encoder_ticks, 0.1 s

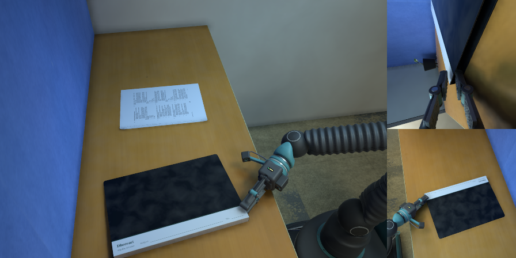R joints 19 -20 128 84 54 -12, 496 52 773, 76 60 -26, -20 -16 -97, 13. Torso joints 52. Camera 706 507 1540, -11 -70 -71, -99 16 0
2259,1824,3506,3009,2667,1908,13,52

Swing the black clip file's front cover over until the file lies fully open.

2259,1824,3504,3008,2667,1910,0,52
